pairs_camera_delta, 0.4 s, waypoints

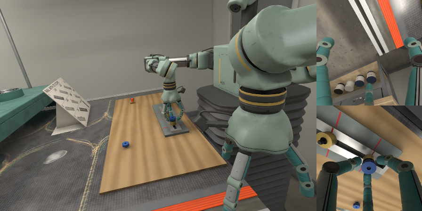R 73 59 833, 12 92 36, 20 34 -92, 36, tips 0 -26 147, 24 11 147, -23 8 146. L 172 139 308, 11 93 36, -19 -34 92, 142, tips 0 82 147, 71 -41 147, -71 -41 147. Base. Camera 436, -12 -93 -36

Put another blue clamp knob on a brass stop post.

R: position x=-2 y=-7 z=-3 rotation rx=+0.0 ry=-0.3 rz=-0.2 grip=+6 thumb thumb_x=+0 thumb_y=-3 thumb_z=+0 index index_x=+2 index_y=+3 index_z=+0 middle middle_x=-2 middle_y=+6 middle_z=+0 | L: position x=+0 y=+0 z=+0 | base forward=+0 left=+0 turn_left=+0.0
